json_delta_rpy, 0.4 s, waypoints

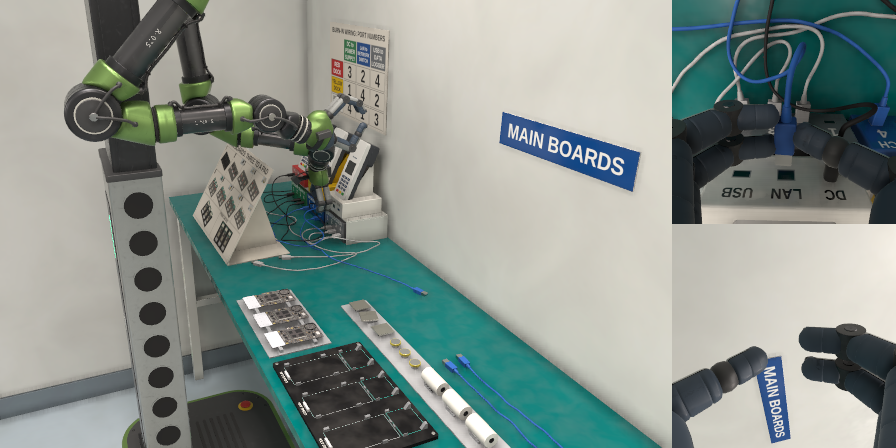R 388 -231 1263, 98 -4 20, -20 1 98, 21, tips 0 -20 129, 12 18 131, -12 19 131. L 432 154 895, 7 0 -100, 6 100 0, 9, tips 0 14 129, 12 -12 130, -12 -12 131. Base. Camera -221 -1462 1557, 37 85 -38, 92 -40 0

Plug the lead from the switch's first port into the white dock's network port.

{"right": {"position": {"x": 0.3, "y": -0.3, "z": -0.1}, "rotation": {"roll": 0.0, "pitch": -0.1, "yaw": 0.0}, "thumb": {"thumb_x": 0.0, "thumb_y": -0.6, "thumb_z": -0.2}, "index": {"index_x": 0.0, "index_y": 0.0, "index_z": -0.1}, "middle": {"middle_x": 0.0, "middle_y": 0.3, "middle_z": -0.1}}, "left": {"position": {"x": 2.8, "y": 1.7, "z": -0.8}, "rotation": {"roll": 0.4, "pitch": -0.1, "yaw": 1.8}, "grip": 0.00, "thumb": {"thumb_x": 0.0, "thumb_y": -4.0, "thumb_z": -2.0}, "index": {"index_x": 0.0, "index_y": 5.0, "index_z": -2.0}, "middle": {"middle_x": 0.0, "middle_y": 4.0, "middle_z": -2.0}}, "base": {"forward": -0.1, "left": 0.0, "turn_left": 0.0}}
